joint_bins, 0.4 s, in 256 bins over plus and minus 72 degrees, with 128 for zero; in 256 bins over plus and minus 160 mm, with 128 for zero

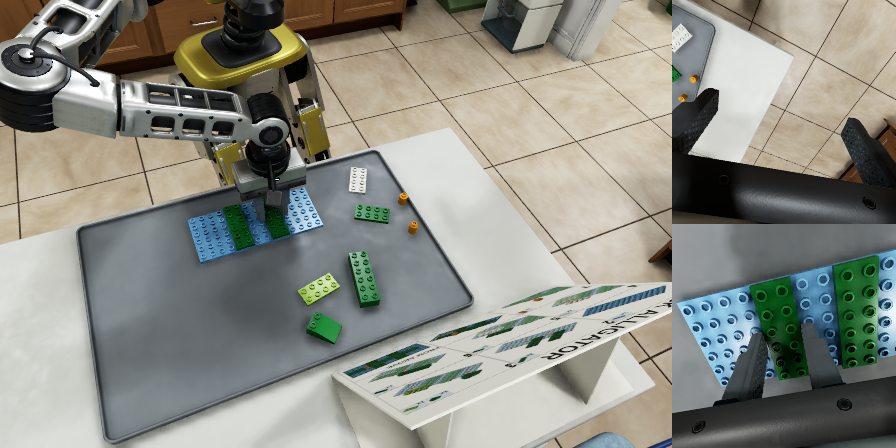R joints 92 50 -112 120 -100 72 85, 361 -187 31, 0 0 -100, -23 -97 0, 32. L joints 136 58 -104 111 -58 105 -125, 348 247 331, 0 0 -100, 0 100 0, 110. Torso joints 380. Base. Camera 834 -447 711, -45 40 -80, 59 80 6

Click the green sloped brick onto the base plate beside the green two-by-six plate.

133 128 132 121 137 132 111 73 128 128 128 128 128 128 128 255 128 128 128 128
